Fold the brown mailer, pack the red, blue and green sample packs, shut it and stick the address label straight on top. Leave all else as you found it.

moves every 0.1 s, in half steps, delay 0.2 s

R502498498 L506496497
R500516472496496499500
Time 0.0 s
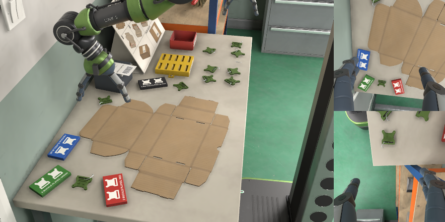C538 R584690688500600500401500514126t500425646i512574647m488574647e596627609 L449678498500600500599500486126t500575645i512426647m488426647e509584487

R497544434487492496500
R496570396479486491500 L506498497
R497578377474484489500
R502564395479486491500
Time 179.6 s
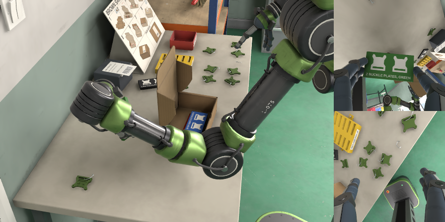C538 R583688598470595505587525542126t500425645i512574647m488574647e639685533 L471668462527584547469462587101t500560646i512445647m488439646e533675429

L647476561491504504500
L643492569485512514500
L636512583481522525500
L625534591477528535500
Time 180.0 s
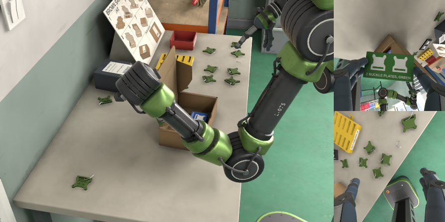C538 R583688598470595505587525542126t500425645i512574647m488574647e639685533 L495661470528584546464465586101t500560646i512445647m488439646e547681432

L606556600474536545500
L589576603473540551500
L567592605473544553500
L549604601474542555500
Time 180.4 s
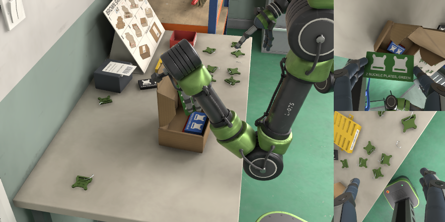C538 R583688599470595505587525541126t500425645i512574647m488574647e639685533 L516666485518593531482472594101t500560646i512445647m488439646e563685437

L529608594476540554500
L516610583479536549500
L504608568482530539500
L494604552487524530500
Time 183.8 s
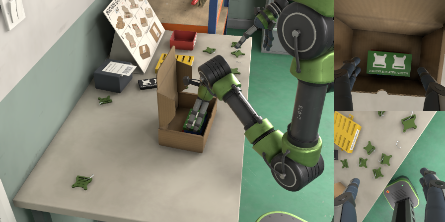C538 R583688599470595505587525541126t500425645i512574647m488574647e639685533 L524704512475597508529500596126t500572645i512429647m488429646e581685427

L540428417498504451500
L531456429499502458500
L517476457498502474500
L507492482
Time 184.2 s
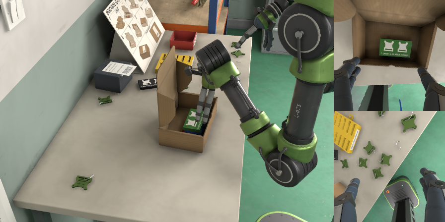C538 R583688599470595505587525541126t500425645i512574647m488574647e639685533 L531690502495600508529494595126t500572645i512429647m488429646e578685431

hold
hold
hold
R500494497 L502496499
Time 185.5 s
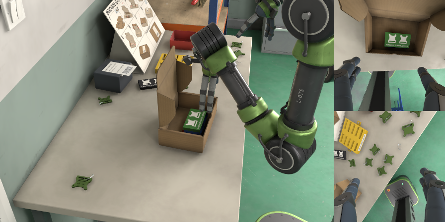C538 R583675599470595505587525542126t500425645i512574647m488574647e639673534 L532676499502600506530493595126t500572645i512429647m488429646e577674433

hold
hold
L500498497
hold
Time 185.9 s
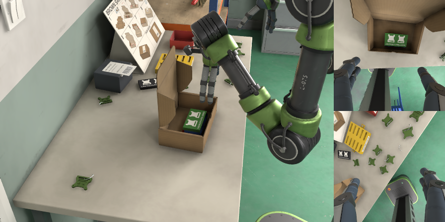C538 R583668599470595505587525541126t500425645i512574647m488574647e639665533 L532668499502600507530493595126t500572645i512429647m488429646e577666433

hold
hold
hold
B500499505
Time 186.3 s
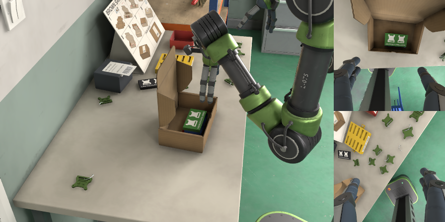C538 R583668599470595505587525541126t500425645i512574647m488574647e639665533 L532668499502600506530493595126t500572645i512429647m488429646e577665433

B500497518
B500494535
B499491551
B499489562
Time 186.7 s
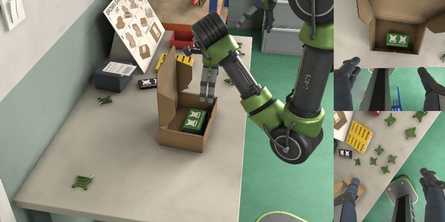C538 R579668598470595504586525544126t500425645i512574647m488574647e638665534 L532668496502600507526493596126t500572645i512429647m488429646e578665432

B500488568
B500488568
B500489563
B500490553
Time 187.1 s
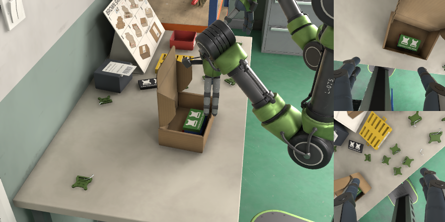C538 R559668591469595499576525559126t500425645i512574647m488574647e629665538 L531668483501600507508493599126t500572645i512429647m488429646e587665428

B500493538
B499497520
hold
hold
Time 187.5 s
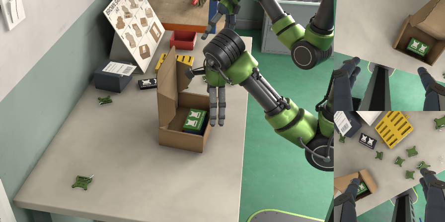C538 R544668584470595494567525569126t500425645i512574647m488574647e620665542 L531668472500600507495493600126t500572645i512429647m488429646e596665426

hold
hold
hold
hold
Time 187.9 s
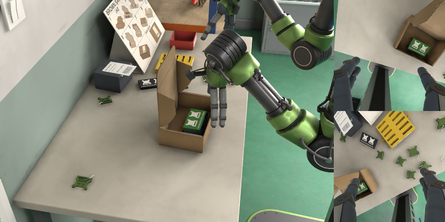C538 R544668583470595495567525570126t500425645i512574647m488574647e619665541 L531668472500600507494493600126t500572645i512429647m488429646e597665425

hold
hold
R488488462520482502500t500505500i500495500m500494500 L480534504496514507500t500498500i500501500m500501500
R474478426540464507500t500512500i500488500m500488500 L457570511492530515500t500495501i500504501m500504501
R463472398555450509500t500511500i500489500m500489500 L439600514487542521500t500498500i500503500m500503500
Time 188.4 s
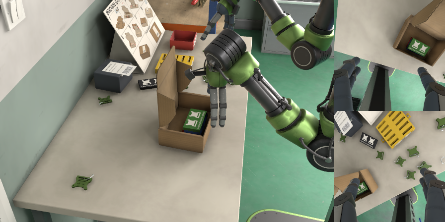C538 R544668583470595495567525570126t500425646i512574647m488574647e619665541 L531668472500600507495493600126t500572645i512429647m488429646e597665425

R460470393560448511500t500511499i500489499m500489499 L435606513488546522500t500496501i500504501m500504501
R462472394560446511500t500511500i500489500m500489500 L437606513488544522500t500501500i500499500m500499500
R461472399560446511500t500511500i500489500m500489500 L443602513490538522500i500499500m500499500
R462476403560446511500t500512500i500488500m500488500 L455592511493526517500i500499499m500500499
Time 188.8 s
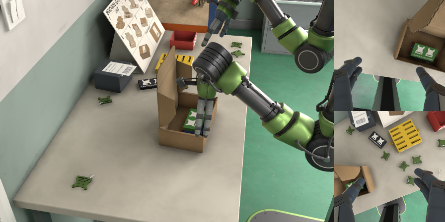C538 R539665570466593512548506587106t500438646i512561647m488561647e621665536 L523682474491600502514499599119t500568646i512433647m488432647e596665426

R461478405560446511500t500511500i500489500m500489500 L469582509497516509500
R462480407559446509500t500506500i500495500m500495500 L479572506
R463482411559446509500t500502500i500498500m500498500 L485566505
R462486415559446509500t500506500i500495500m500495500 L490546503
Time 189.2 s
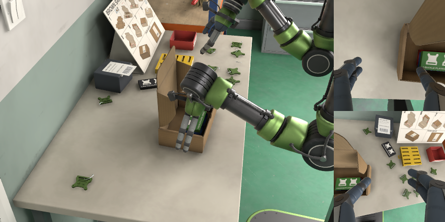C538 R531660552451581533516471594074t500454646i512545647m488545647e624665533 L513700476482598499532507594120t500570646i512432647m488433646e594665426

R461490418559446509500t500514498i500489499m500489499
R460494422559448509500t500503500i500497500m500497500
R459496427561448509500t500496500i500503500m500503500
R458500429561448509500
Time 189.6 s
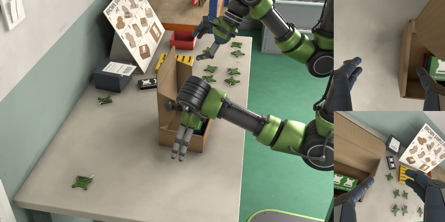C538 R524658540438567541494444583062t500460645i512540647m488540647e624665532 L511707477482598499533507594120t500570646i512432646m488433646e594665427

R455502434561446509500t500496500
R454508437561446509500
R454514443561448509500
R448518453555454509500
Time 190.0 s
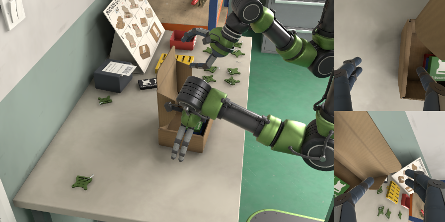C538 R516657528422549540476418553068t500457645i512542647m488542647e624665531 L512707477481598499533507594120t500570646i512432646m488433646e594665427

R442520467546462507500
R438518487529474506500
R440516503
R459510508
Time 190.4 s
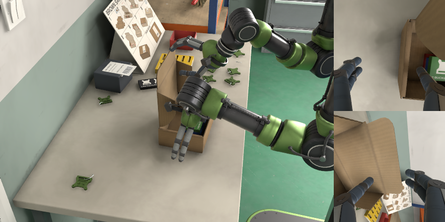C538 R507659519411533531471406516069t500456645i512543647m488543647e623665531 L512707477481598499533507594120t500570646i512432646m488433646e594665427

R479504506501500502500
hold
hold
hold
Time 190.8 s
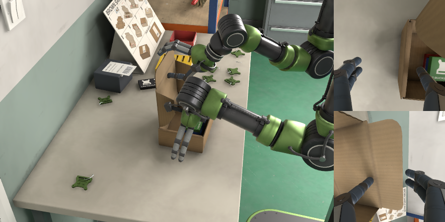C538 R499662520408530527471405508069t500456645i512543647m488543647e619665530 L511707477482598499533507594120t500570646i512432646m488433646e594665427

hold
L496520499
L492538500
L492550500
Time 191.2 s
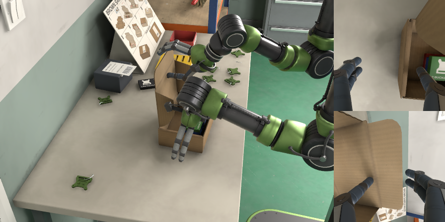C538 R499662520408529528472404508069t500456645i512543647m488543647e619665530 L512707477482598500533507594120t500570646i512432646m488433646e594665426

R500500500 L494548502
R496510501501500502500 L498546501
R492522502 L500540500
R498526501502500506500t500499500 L504532499
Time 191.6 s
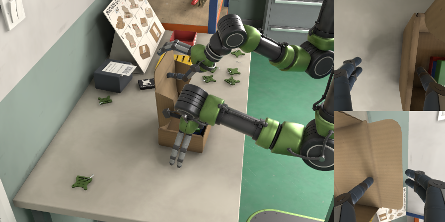C538 R499662520408529528472404508069t500456645i512543647m488543647e619665530 L510714477482598499533507594120t500570646i512432646m488433646e594665427

R508524498502500508500 Lt500497500
R521518494504500513500 Lt500494501
R533514492506500521500 Lt500491503
R537514491510500533500t500501500i500499500m500499500 Lt500489504m500500501
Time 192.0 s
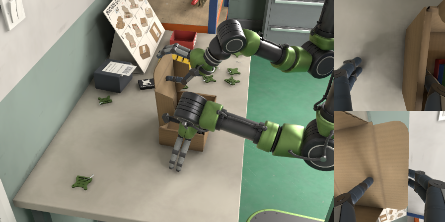C538 R498665520408527528475404508071t500456645i512544647m488544647e621665530 L510717477482598504533503594126t500576643i512432646m488433646e594665427

R537516491513500542500t500505500i500495500m500495500 Lt500487505
R534520490514500548500t500509500i500492500m500492500 Lt500486505
R533522490516500552500t500510499i500490500m500490500 Lt500485505
R529528491518500553500 Lt500484505
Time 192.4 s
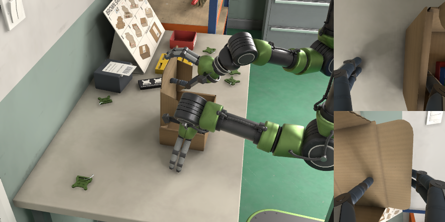C538 R504666518405510529490401503074t500456645i512547646m488548646e632665534 L510717477482598504533502595126t500576643i512432646m488431646e594665427

R525534493517498551500t500504500i500492500m500492500 Lt500483506m500502501
R517546493516498547500t500499501i500494500m500494500 Lt500482506
R513556494513498542500t500496501i500495500m500495500 Lt500482506m500503501
R507564494510498534500t500495500 Lt500481505
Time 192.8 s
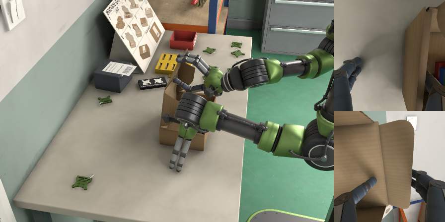C538 R509669517407480530520402494066t500464644i512547646m488547646e640664539 L510717478482598504533502595126t500574643i512432646m488430646e594665427

R503562495t500494500 L500520494t500480505
R503554495499498496500t500495500i500493500m500493500 Lm500504500
R507546496492500473500i500493500m500492500 Lt500479505
R507532496491500469500i500492500m500492500 Lt500479506
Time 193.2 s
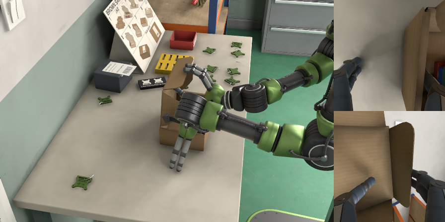C538 R511677516413459527540409488071t500459645i512547646m488548646e640664539 L510717478482598505533501595125t500573644i512432646m488431647e594665427

Lt500478506m500503501
Ri500493500m500493500 Lt500477506
Lm500502501
Ri500494500 Lt500476506
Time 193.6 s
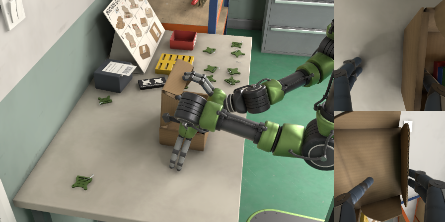C538 R512683516408471528528404492070t500456645i512544647m488544646e641664540 L510717478482598505533501594123t500572644i512432646m488433646e594665427

hold
Lt500475506m500502501
L502518491
R503504497501498498500i500496500 L503502495486498502500t500475505
